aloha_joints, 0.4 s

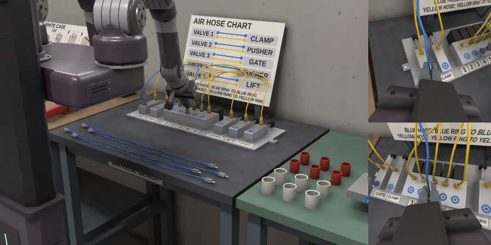R joints -23 53 50 60 2 -27 -1, 562 18 90, 65 25 -72, 36 -93 -1, 9. L joints 17 66 22 84 -53 -39 9, 558 226 81, 61 -33 -72, -48 -88 0, 9. Torso joints 907. Base. Camera -730 -1020 621, 73 59 -34, 63 -78 -2
[0.300, 1.156, 0.383, 1.459, -0.923, -0.675, 0.165, 0.10, -0.398, 0.918, 0.871, 1.053, 0.040, -0.473, -0.009, 0.10, 0.907, 0.000, 0.000, 0.000]

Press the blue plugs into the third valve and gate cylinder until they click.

[0.299, 1.136, 0.383, 1.478, -0.930, -0.666, 0.172, 0.00, -0.400, 0.897, 0.872, 1.069, 0.048, -0.459, -0.016, 0.00, 0.907, 0.000, 0.000, 0.000]
